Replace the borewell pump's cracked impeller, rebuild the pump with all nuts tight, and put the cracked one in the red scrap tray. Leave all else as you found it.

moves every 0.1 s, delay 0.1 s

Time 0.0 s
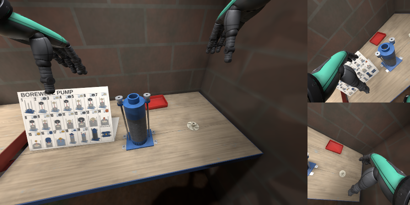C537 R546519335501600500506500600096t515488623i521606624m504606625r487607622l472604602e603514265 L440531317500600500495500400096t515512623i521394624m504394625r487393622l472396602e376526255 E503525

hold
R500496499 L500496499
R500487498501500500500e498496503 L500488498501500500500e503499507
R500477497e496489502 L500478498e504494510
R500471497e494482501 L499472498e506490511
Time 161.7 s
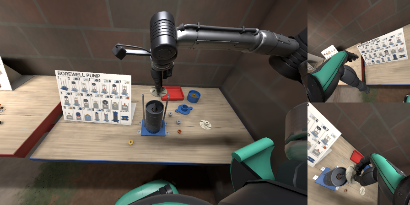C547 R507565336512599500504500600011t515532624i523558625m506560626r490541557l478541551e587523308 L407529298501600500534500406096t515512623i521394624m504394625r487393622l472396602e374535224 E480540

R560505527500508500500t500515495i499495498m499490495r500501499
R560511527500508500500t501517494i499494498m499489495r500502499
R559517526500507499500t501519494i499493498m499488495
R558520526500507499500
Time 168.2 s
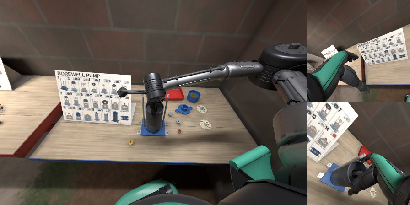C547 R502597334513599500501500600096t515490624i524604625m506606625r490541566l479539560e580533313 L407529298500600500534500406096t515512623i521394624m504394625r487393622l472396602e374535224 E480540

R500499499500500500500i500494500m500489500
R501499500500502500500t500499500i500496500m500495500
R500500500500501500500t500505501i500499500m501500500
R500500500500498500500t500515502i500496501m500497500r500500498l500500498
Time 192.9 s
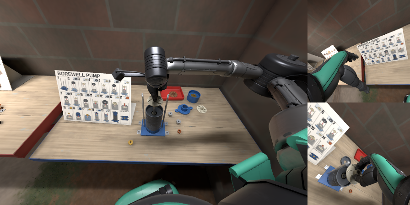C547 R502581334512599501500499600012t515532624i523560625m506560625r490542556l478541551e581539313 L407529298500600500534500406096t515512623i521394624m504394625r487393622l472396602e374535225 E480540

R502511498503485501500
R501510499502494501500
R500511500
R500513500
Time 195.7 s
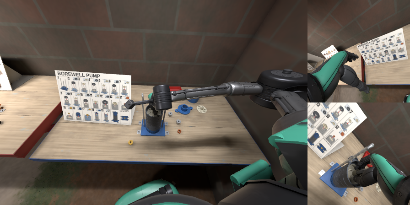C547 R502603334511599507483495598017t514529624i524562625m506561625r490542556l478541551e588547308 L407529298500600500534500406096t515512623i521394624m504394625r487393622l472396602e374535225 E480540

R500490500t501493500i500508500m500508500r501497503
R500483499500500500500t501496500r500499506l501498505
R500487499m500503500r500499505l501499504
R500495500
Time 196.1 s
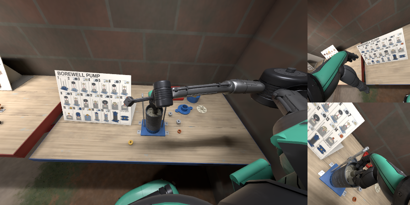C547 R502599334510599507482495598031t515523624i524570625m506569625r490540561l478539554e588546308 L407529298500600500534500406096t515512623i521394624m504394625r487393622l472396602e374535225 E480540

Rr500500502l500500502
Rr500500502
R500498500t500497500i500503500m500504500r500500502l500500502
R500489500t500491500i500509500m500509500r500500502
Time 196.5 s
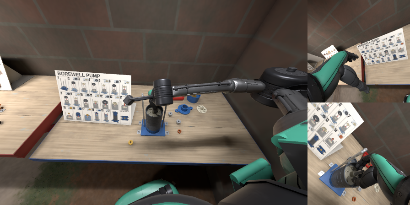C547 R502598334511599507482495598031t515523624i524570625m506570625r490540564l478539557e588546308 L407529298500600500534500406096t515512623i521394624m504394625r487393622l472396602e374535225 E480540

R500477500t500486500i500514500m500514500r500500502l501500502
R500464500t500483500i500516500m500516500
R501454500t500483500i500517500m500517500e500481501
R501449500t500482500i500517500m500517500l500500501e500478501
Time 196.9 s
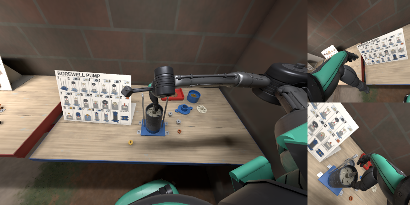C547 R502587334510599507482495598065t515507624i524587625m506587625r490540566l479539559e588543309 L407529298500600500534500406096t515512623i521394624m504394625r487393622l472396602e374535225 E480540

R501450503500497500500t500484498i500512500m500516500e499480500
R501461519499485499500t500490498i500507499e512486493
R503476539498472499500i500505499m500505500
R505496553499464500500
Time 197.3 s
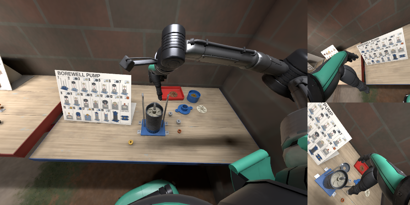C547 R503569339510599507469496595096t515489623i524603625m506605625r490540566l478539560e590535308 L407529298500600500534500406096t515512623i521394624m504394625r487393622l472396602e374535225 E480540

R506518557499461501500
R506539551500460501500
R504552541501460501500
R503562529501460501500
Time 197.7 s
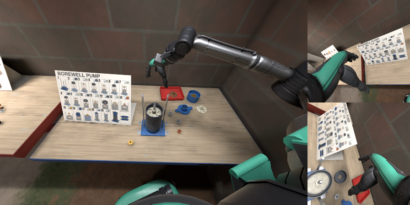C547 R505581362506599510419499559096t515488623i524606624m506606625r490540566l478539560e596541303 L407529298500600500534500406096t515512623i521394624m504394625r487393622l472396602e374535225 E480540

R503566520501460500500
R503568514501460500500
R501568509501460500500e476526512
R500563505501463500500e472525512
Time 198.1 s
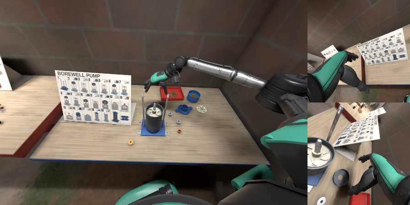C547 R506605368501599511401500512096t515488623i524606624m506606625r490540566l478539560e592548305 L407529298500600500534500406096t515512623i521394624m504394625r487393622l472396602e374535225 E480540

R500553503501469500500
R501535501501481500500
R501518500
R500508500
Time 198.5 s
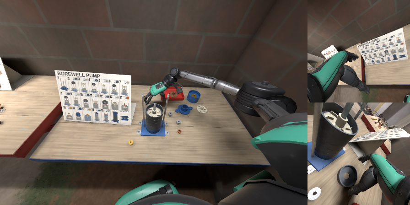C547 R506625369497599512403500475096t515488623i524606624m506606625r490540566l478539560e581558309 L407529298500600500534500406096t515512623i521394624m504394625r487393622l472396602e374535224 E480540

R500506499
R500503500500500500500
hold
R500499500
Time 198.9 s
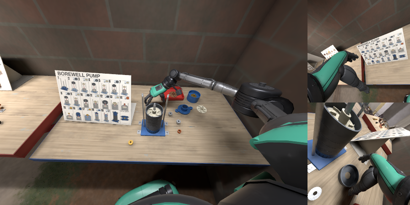C547 R506627369497599512403500475096t515488623i524606624m506606625r490540566l478539560e580559309 L407529298500600500534500406096t515512623i521394624m504394625r487393622l472396602e374535225 E480540

hold
hold
hold
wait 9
R500511501
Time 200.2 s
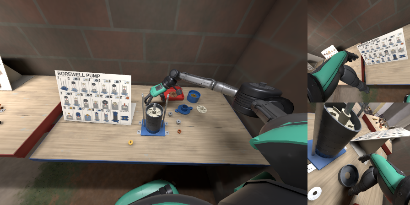C547 R506626369497599512403500475096t515488623i524606624m506606625r490540566l478539560e581559309 L407529298500600500534500406096t515512623i521394624m504394625r487393622l472396602e374535225 E480540

R499523501
R499531501
R500531501
R500522500
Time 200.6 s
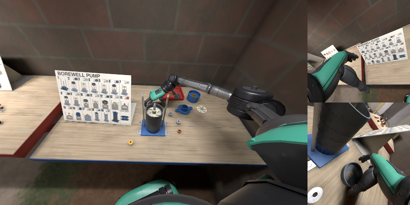C547 R506638369497599511403500475096t515488623i524606624m506606625r490540566l478539560e577564309 L407529298500600500534500406096t515512623i521394624m504394625r487393622l472396602e374535225 E480540

R500510500
R500502500
hold
R500500500
hold
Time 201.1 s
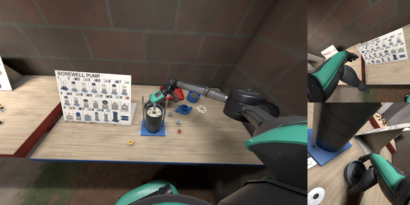C547 R506641369497599512403500475096t515488623i524606624m506606625r490540566l478539560e576566309 L407529298500600500534500406096t515512623i521394624m504394625r487393622l472396602e374535225 E480540

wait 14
Rt500504501i500499500m500499500
R500500500500499500500t500511502i500494501m500493500
R500500500500500500500i500489501m500488500
R500499500500502500500i500493501m500488500
R500499500500501500500t500502500m500495500
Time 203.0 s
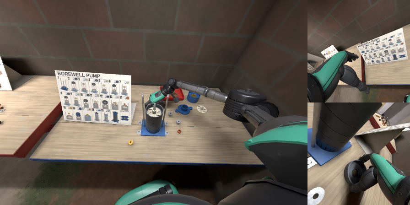C547 R506641369497599512403500475086t515496624i524598625m506598625r490540566l478539560e575566309 L407529298500600500534500406096t515512623i521394624m504394625r487393622l472396602e374535225 E480540

R500499499500498500500t500508501i500498500m500499500r500500499l500500499
Rt500517502i499494501m500496500r500500497l501500497
R500498500500501500500t500524501i499491501m500491500
R500488500t501521501i499490502m500490500r500500497l501501497e506491501
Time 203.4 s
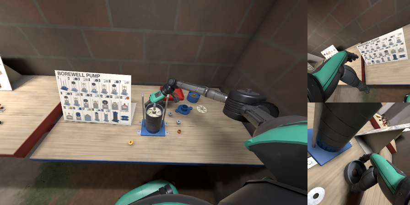C547 R506641369497599512403500474084t515499625i524598625m506598625r490540564l479539558e575566309 L407529298500600500534500406096t515512623i521394624m504394625r487393622l472396602e374535225 E480540

R501474500500502500500t501521500i499488501m500488500r500500497
R500457499500511500500l500500498
R500445498500523500500r500500497l500500498
R500436497500530500500
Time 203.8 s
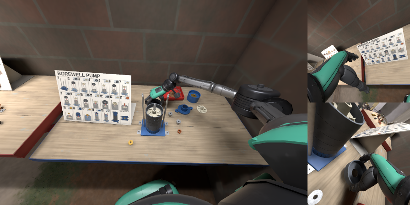C547 R506625369499599512400500492083t515499624i524596625m506597625r490540560l479540554e584557308 L407529298500600500534499406096t515512623i521394624m504394625r487393622l472396602e374535224 E480540

R500433495499531500500i499490502r500501497l500501498e528466491
R499432494499532500500
R498432493499533500500
R498433490499533500500t501521501r500501498l500501498
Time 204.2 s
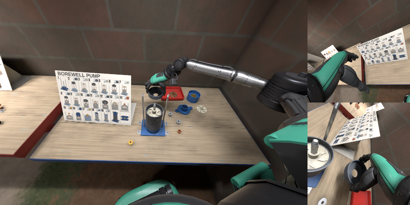C547 R506600368504599512405500531083t515499624i524597626m506597625r490541558l478541553e592547305 L407529298500600500534500406096t515512623i521394624m504394625r487393622l472396602e374535225 E480540

R498433487499533500500
R498435483499533499500
R498437478499533499500m500490500r499502499e494477505
R497443468499532499500e489474507
